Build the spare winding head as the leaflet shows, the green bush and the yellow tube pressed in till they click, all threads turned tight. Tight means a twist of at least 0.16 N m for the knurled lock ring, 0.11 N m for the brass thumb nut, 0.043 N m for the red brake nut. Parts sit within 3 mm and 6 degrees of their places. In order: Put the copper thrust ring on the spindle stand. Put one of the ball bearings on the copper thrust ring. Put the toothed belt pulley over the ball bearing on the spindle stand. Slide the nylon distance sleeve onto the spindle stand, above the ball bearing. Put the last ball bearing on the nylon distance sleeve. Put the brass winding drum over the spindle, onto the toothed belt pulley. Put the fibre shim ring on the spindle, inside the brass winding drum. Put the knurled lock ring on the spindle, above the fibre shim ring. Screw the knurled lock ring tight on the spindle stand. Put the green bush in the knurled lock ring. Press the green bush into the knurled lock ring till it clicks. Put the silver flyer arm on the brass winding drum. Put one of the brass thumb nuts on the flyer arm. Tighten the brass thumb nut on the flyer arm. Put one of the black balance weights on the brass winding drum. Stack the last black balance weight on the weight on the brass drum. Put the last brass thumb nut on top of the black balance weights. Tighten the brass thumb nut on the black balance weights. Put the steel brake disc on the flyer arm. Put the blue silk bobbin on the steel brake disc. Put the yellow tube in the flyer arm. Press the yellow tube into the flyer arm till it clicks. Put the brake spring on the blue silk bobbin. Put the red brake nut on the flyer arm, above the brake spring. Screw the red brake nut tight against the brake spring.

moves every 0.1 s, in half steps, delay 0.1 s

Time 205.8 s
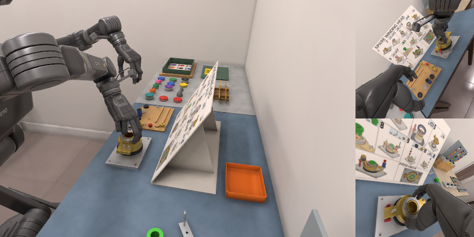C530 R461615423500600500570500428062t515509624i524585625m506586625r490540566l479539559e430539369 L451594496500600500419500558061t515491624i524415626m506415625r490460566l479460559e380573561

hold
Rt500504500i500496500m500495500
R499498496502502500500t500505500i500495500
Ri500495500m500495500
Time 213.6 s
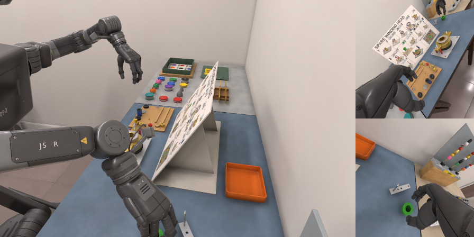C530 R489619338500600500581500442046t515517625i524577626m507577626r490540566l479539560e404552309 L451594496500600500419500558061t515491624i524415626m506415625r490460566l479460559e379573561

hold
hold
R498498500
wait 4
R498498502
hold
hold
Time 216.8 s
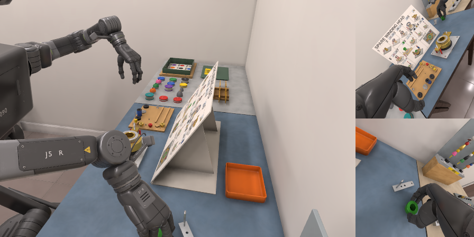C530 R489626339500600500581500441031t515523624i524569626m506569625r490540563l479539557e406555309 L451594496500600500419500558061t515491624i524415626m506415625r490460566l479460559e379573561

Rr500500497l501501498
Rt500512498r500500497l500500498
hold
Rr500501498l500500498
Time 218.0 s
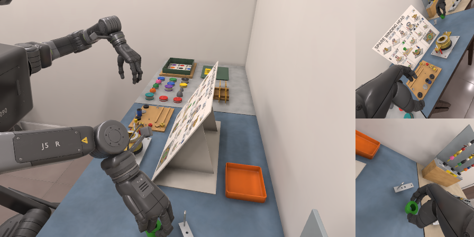C530 R488620342500600500583500444031t514523624i524568625m506569625r490542556l478541551e405553309 L451594496500600500419500558061t515491624i524415626m506415625r490460566l479460559e379573561

R479474553500484500500
R477472561500482500500e506480513
R474472570500478500500
R473472574500476500500
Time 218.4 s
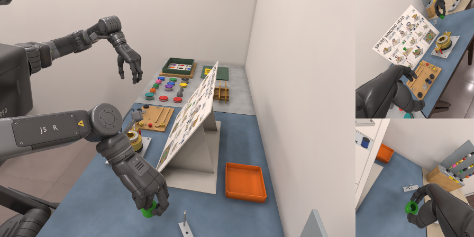C530 R484615353500600500589500454031t514523624i524568625m506569625r490542556l478542551e405550310 L451594496500600500419500558061t515491624i524415626m506415625r490460566l479460559e379573561

R470472581500476500500
R467472587500474500500e517478525
R466474592500472500500e518472529
R468474591500472500500
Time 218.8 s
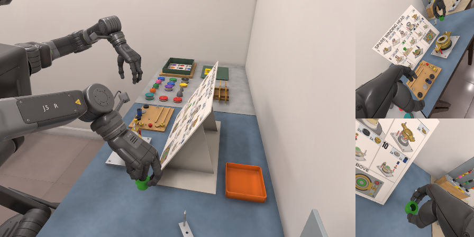C530 R479610370500600500595500470031t514523624i524568625m506569625r490542556l478542551e408546314 L451594496500600500419500558061t515491624i524415626m506415625r490460566l479460559e379573561

R466478592502472502500
R468480591502472502500
R468484589500472500500e524480540
R469486587500472500500e524482542
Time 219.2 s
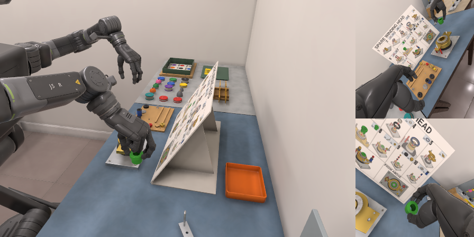C530 R473606389499600500599501490031t514523624i524568625m506569625r490542556l478542551e413542321 L451594496500600500419500558061t515491624i524415626m506415625r490460566l479460559e379572561

R468488581500474500500e522484541
R471490575502476500500e519486539
R476494566502480500500e519492535
R478496559502482500500e519496535
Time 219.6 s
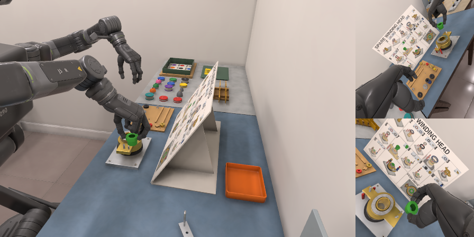C530 R467603406500600499600500509031t514523624i524568625m506569625r490542556l478542551e417538330 L451594496500600500419500558061t515491624i524415626m506415625r490460566l479460559e379573561

R479498553500484500500
R482500544500486500500
R485504537500488500500
R487506529502490500500t502512498i498494499r500501500
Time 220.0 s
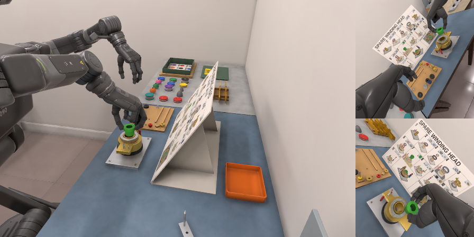C530 R463603418500600499598500520031t514523624i524568625m506569625r490542556l478542551e421538337 L451594496500600500418500558061t515491624i524415626m506415625r490460566l479460559e379573561

R491510518502494500500
R494512509500496500500
R496508503500498500500
hold
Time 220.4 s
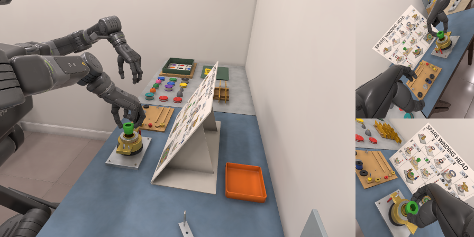C530 R461606423500600500597500525031t515523625i523569626m506569625r490543556l478542550e423539340 L451594496500600500418500558061t515491624i524415626m506415625r490460566l479460559e379573561

hold
hold
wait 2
R499498496t500512497m501495499
hold
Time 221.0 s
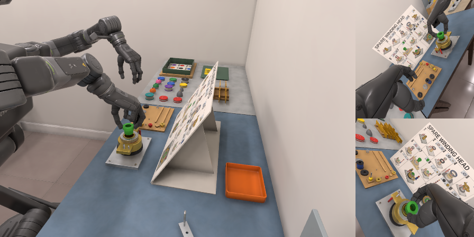C530 R461606423500600500597500526031t515523625i523569626m506569625r490543556l478542550e423539340 L451594496500600500419500558061t515491624i524415626m506415625r490460566l479460559e379573561

hold
hold
hold
hold
hold
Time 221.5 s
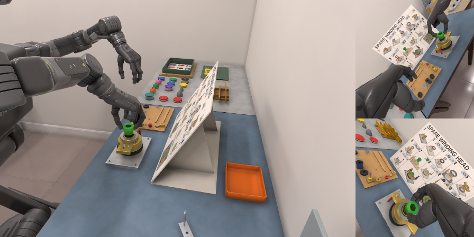C530 R462606423500600500597500526031t514523624i523569626m507570626r490543556l478542550e423539340 L451594496500600500419500558061t515491624i524415626m506415625r490460566l479460559e379573561

R498498498
R498502498
R498506500
R498508498
R498508498
R498508498
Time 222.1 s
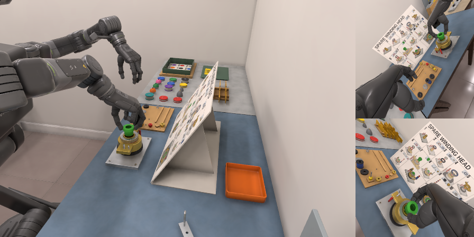C530 R461607423500600500597500526031t514523624i523569626m507570626r490543556l478542550e424540340 L451594496500600500418500558061t515491624i524415626m506415625r490460566l479460559e379573561

R498510498
R498510498
R498510498
R498508498
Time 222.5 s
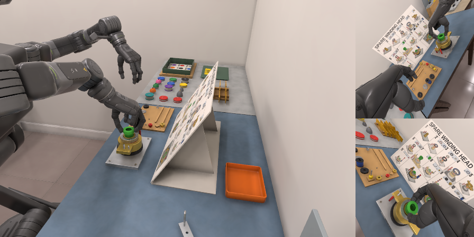C530 R461610423500600500597500526031t514523624i523569626m507570626r490543556l478542550e424541340 L451594496500600500419500558061t515491624i524415626m506415625r490460566l479460559e379573561

R498508498e501498504
R498508498
R498506498
R498502498
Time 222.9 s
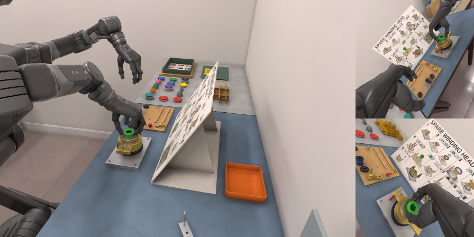C530 R461612423500600500597500526031t514523624i523569626m507570626r490543556l478542550e425541341 L451594496500600500419500558061t515491624i524415626m506415625r490460566l479460559e380573561

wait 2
Rt501506499i500497499m500497499
Rt500499500i500499500m500499500
Ri500501500m500501500
Rt500499500i500502500m500502500
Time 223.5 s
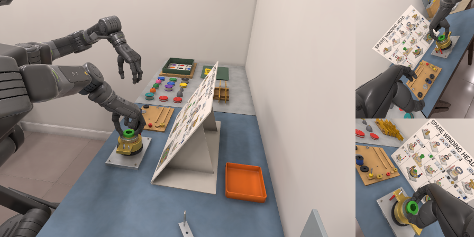C530 R461612423500600500597500526033t514522624i524569626m507570626r490543556l478542550e425542341 L451594496500600500419500558061t515491624i524415626m506415625r490460566l479460559e380573561

Rt500498500i500503500m500503500
Rt500497500i500503500m500503500
Rt501497500i500505500m500504500r500498503l501498502
Ri500503500r500497504l500498505
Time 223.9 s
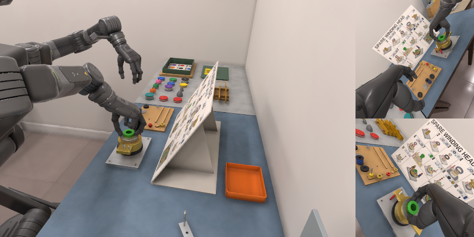C530 R461613423500600500597500526038t514520624i524572626m507573626r490543556l478542550e425542341 L451594496500600500418500558061t515491624i524415626m506415625r490460566l479460559e380573561

Rr500498506l500499504
Rm499500500l500499506
R500494498
R499486496r500500502
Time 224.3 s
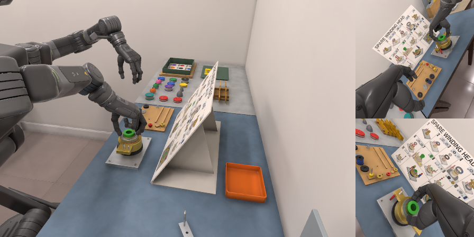C530 R461613423500600500597500526043t515518624i524575626m507576626r490540562l478539556e425542341 L451594496500600500419500558061t515491624i524415626m506415625r490460566l479460559e380573561

R497480496r500500502l501500502
R497480496r500500502
R497484496r500500502
hold
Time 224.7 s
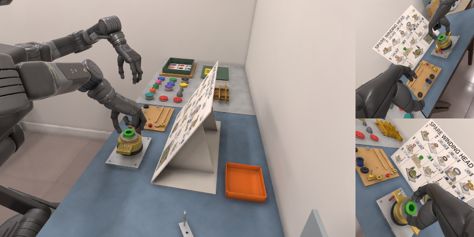C530 R461610423500600500597500526043t515518624i524575626m506576626r490540565l479539560e424541340 L451594496500600500419500558061t515491624i524415626m506415625r490460566l479460559e380573561

hold
hold
Rt500505500i500493499m500494499
Rt500511500i500488499m500488499
Rt500512500i500488500m500488500
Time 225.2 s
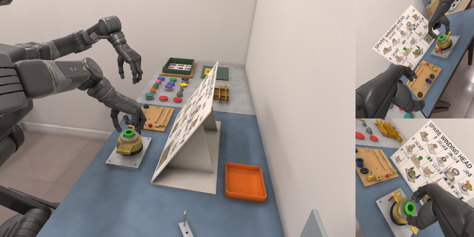C530 R461609423500600500597500526040t515519624i524574626m506574625r490540566l479539560e424540340 L451594496500600500419500558061t515491624i524415626m506415625r490460566l479460559e380573561

Rt500509500i500496500m500496500
Rt500503500i500497500m500497500
Rt500499500i500499500m500499500
Rt501504498i499496499m500496499r500500499l500500499
